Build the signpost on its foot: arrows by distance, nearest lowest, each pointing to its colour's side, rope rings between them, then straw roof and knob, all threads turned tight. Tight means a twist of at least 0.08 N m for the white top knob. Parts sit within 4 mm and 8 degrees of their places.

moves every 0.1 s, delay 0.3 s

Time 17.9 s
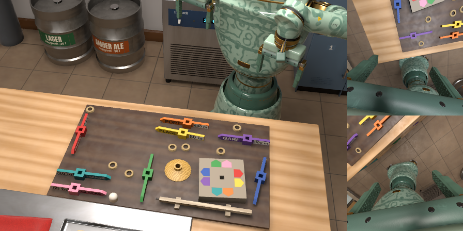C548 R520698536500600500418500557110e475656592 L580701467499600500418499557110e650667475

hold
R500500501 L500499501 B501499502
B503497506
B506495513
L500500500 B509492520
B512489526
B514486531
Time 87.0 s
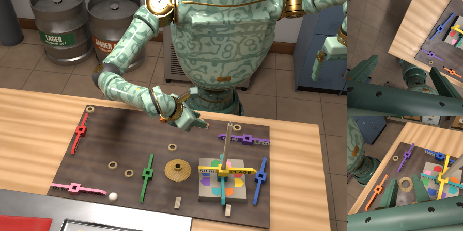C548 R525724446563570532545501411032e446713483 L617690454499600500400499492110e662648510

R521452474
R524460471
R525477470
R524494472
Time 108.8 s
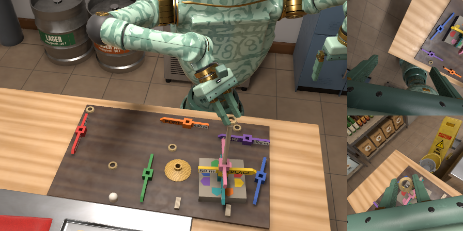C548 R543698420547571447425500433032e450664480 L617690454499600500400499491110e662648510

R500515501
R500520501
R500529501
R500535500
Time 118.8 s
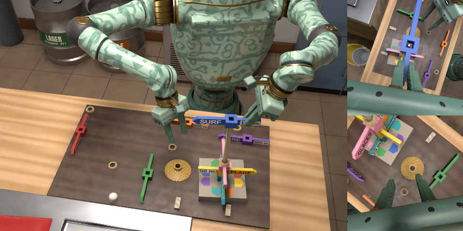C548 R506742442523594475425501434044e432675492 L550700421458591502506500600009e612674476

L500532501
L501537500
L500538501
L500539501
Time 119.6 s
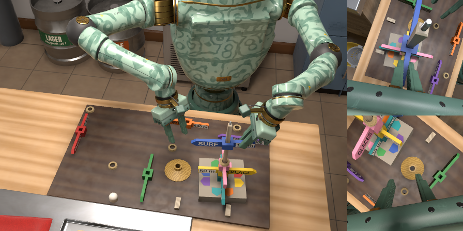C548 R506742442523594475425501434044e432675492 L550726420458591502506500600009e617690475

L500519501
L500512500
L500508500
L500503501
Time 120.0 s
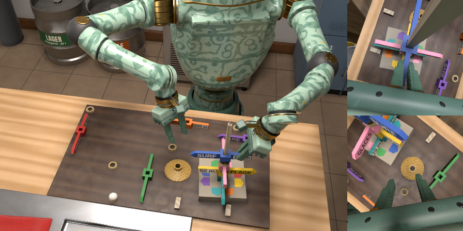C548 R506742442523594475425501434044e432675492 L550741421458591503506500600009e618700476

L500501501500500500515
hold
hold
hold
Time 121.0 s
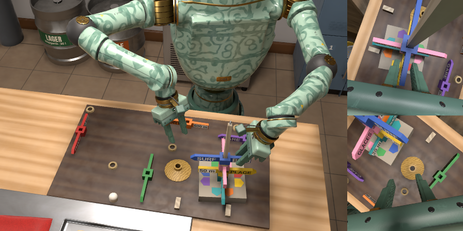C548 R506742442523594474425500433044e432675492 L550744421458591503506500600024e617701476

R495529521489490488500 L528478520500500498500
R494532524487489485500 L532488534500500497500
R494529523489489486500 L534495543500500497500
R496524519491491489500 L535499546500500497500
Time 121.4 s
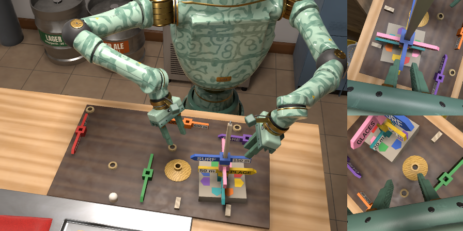C548 R504750446535588468432500427052e426682498 L557734423458591502506500600024e624697477

R497517513494494492500 L532501543500500497500
R498510508497496494500 L528501537501500497500
R499504504498498497500 L520500527
L512500517501501499500
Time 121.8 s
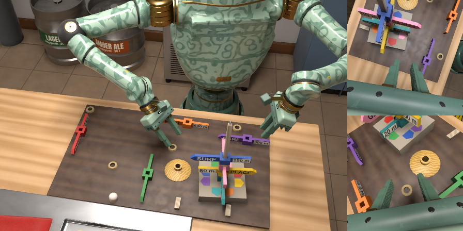C548 R502763455555574462443500418052e417691513 L572732440462593500505502600024e646696484

L505500509
L502500503
hold
hold
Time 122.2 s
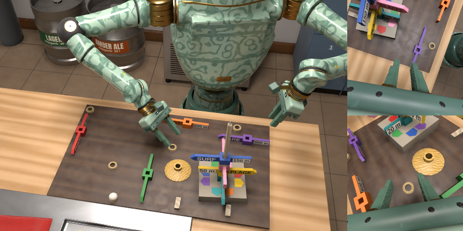C548 R502764457559571461446500416052e417691515 L580733450464593500506502600024e657695491

R500506500
R500513500500501500500
R500520500
R500523500
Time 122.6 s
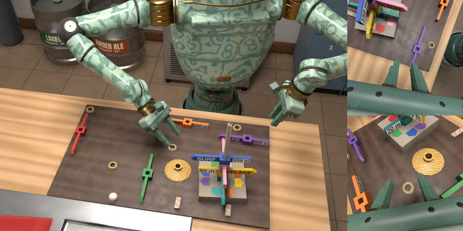C548 R502765457559571461446500416052e417691514 L580733451465594501506501600024e657695491

R500519501
R500512501
R499505501
hold
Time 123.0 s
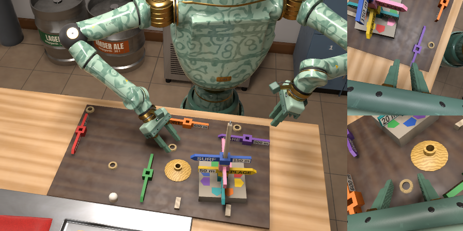C548 R502773456559571461445500417052e418694512 L580733450465594501506501600024e657695491

hold
R500500500501500500471
hold
hold
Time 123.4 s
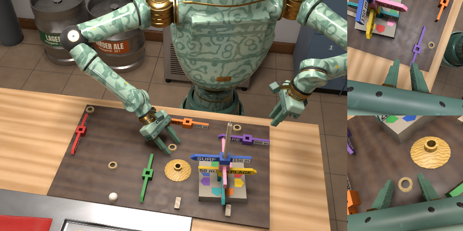C548 R502776457559571461445500417052e418696511 L580733450465594501506501600024e657695491

hold
R500498501
R500493501
R500485500
R502473498
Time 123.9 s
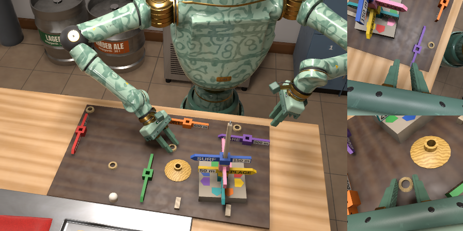C548 R502776457559571462445501417031e419696511 L580733450465594501506501600024e657695491

R506463495500501500500
R513455490500502500500
R519452484500503500500
R522450481500504500500
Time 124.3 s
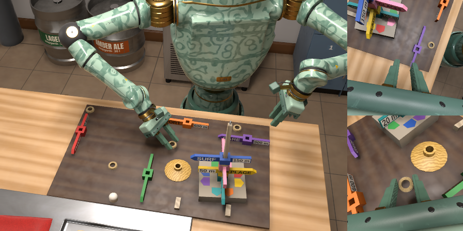C548 R502767456559571461445501417031e417691513 L580733450465594501506501600024e657695491

R524450480500504499500
R524450480500504499500
R524451479499504500500e517475476
R524451479499504500500e519472477
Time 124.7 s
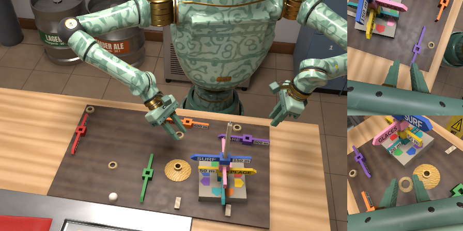C548 R509749450557571459441501419031e419686509 L580733450465594501506501600024e657695491

R523451479500505500500
R523450480500505500500
R524451480499504500500
R525451479499504499500
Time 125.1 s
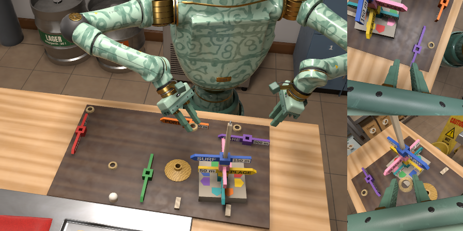C548 R521725440554571455436501424031e428673497 L580733450465594501506501600024e657695491

R525452478500504499500
R523458479500504500500
R522467481499504500500e529478488
R520482483499504500500
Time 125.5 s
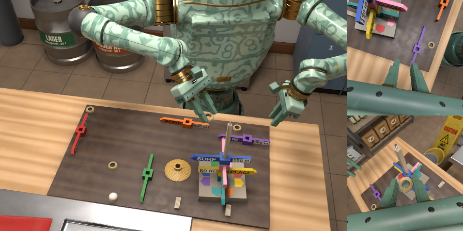C548 R530706432551571452431501428031e436665491 L580733450465594501506501600024e657695491

R517497485499504500500
R510508491
R504512496
R500509500500500499500
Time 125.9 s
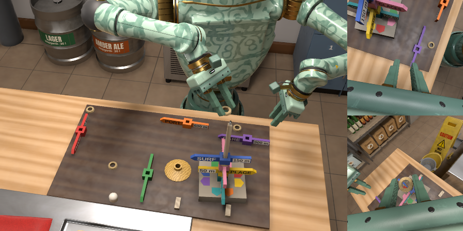C548 R541693422548571449426501432031e450655484 L580733450465594501506501600024e657695491

hold
R500499501
hold
hold
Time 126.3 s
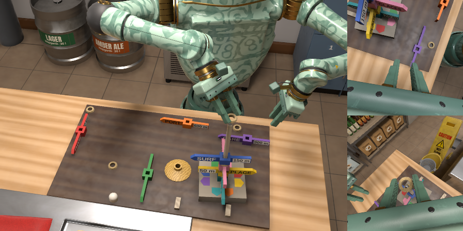C548 R543696420548571448426501433031e451657482 L580733450465594501506501600024e657695491

hold
R500503501
R500506501
R500508501
R500510501
R500512501
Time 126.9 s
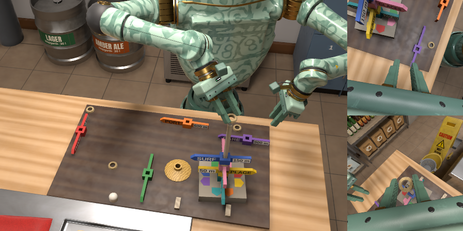C548 R543697421548571448426501433031e451657482 L580733450465594501506501600024e657695491

R500512501
R499515501
R499520501
R500529500
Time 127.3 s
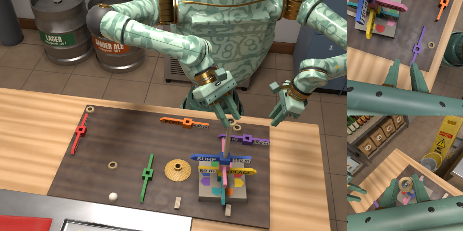C548 R543702421548571448426501433031e451660481 L580733450465593501506501600024e657695491

R501536500
R500539500
R500539501
R500539501
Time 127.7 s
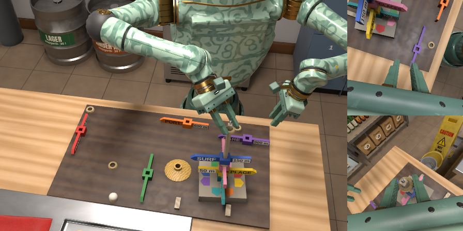C548 R543713420548571448426501433031e451665479 L580733450465594501506501600024e657695491

R500537501
R500529500
R500520500
R499513501
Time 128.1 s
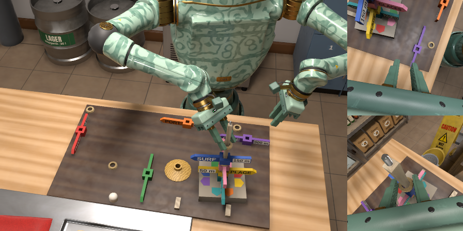C548 R543730420548571448426501433031e451675476 L580733450465594501506501600024e657695491

R499508501
hold
R500500500500500500513
hold
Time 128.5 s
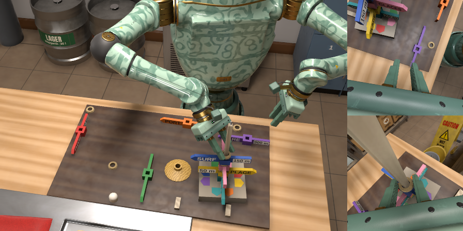C548 R543739420548571448426501433031e451679475 L580733450465594501506501600024e657695491

hold
hold
hold
hold
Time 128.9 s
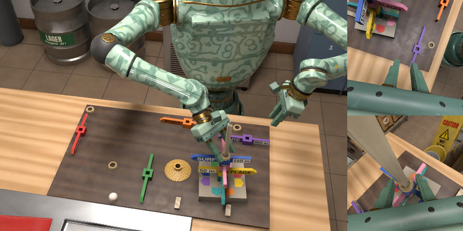C548 R543739420548571448426501433044e451679475 L580733450465594501506501600024e657695491

R496497505
R490493511
R482488519500501500500e482489513
R476486524501504501490
R475491520502511502500
R476499513503518502500
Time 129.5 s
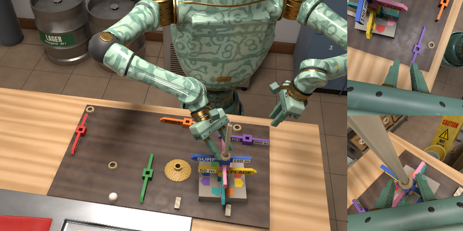C548 R541738422548571448425501433044e449678477 L580733450465593501506501600024e657695491

R475505507505527503500
R472509505506534503500
R470511505507539502500
R469512506508541502500
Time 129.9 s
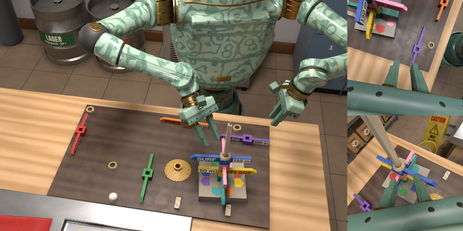C548 R530734430538573443416501446034e442675482 L580733451465593501506501600024e657695491

R469512507508542501500
R470512508508542500500
R471512507508542498500
R473512505508542497500
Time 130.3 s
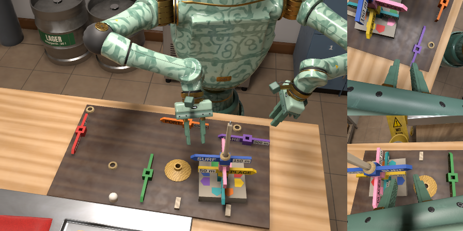C548 R518739433503580440400502497034e448672479 L580733450465594501506501600024e657695491

R476512502507541496500
R479511499506541495500
R481511495505541494500
R483511492504541493500
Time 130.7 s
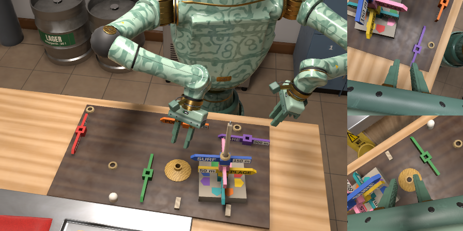C548 R504745435470587462422501563034e454674475 L580733450465594501506501600024e657695491

R485511490502540493500
R486511489501540493500
R487511489500540492500
R488511488498540492500
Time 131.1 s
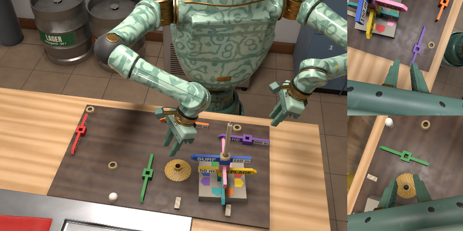C548 R497749433464592487466500594034e455679474 L580733450465594501506501600024e657695491

R487511487497540493500
R487510486496540493500
R488510486495541493500
R488510485494541494500
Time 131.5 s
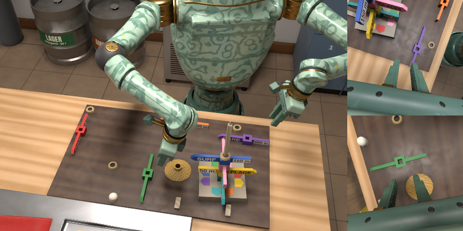C548 R491755427475596509534500594034e454688473 L580733450465594501506501600024e657695491

R487511484493540495500
R487510484492539496500
R488510485492538498500e493517506
R488509485493535499500
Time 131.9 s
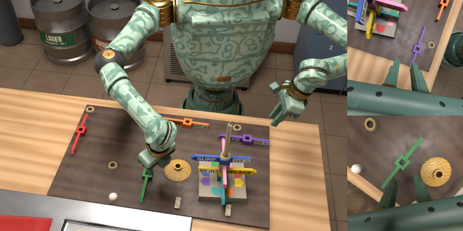C548 R485760421492599512583500556034e451695475 L580733450465594501506501600024e657695491

R490507488494529499500
R492505490495523500500
R495503494497515500500
R497501496498509500500
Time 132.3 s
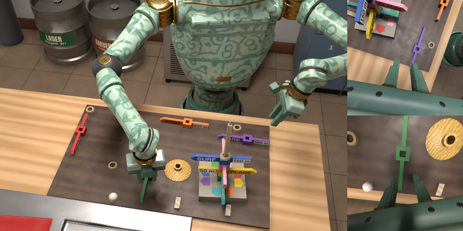C548 R480764414500600505600500505034e449701477 L580733450465593501506501600024e657695491

hold
R500500500499501500500
R500500501
hold
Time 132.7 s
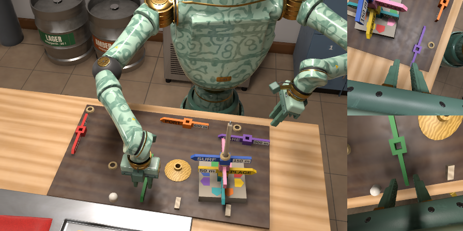C548 R478766411501600501599499484034e449702478 L580733450465594501506501600024e657695491

R500500501
R500506500
R500513500
R501519501
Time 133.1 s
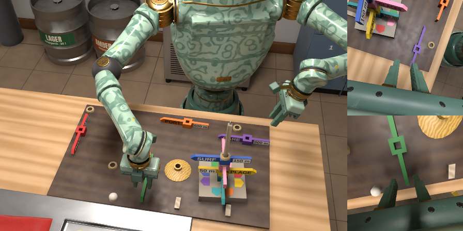C548 R478766411501600500599499484034e448703478 L580733450465594501506501600024e657695491

R501522501
R500519500
R500513500
R500505501
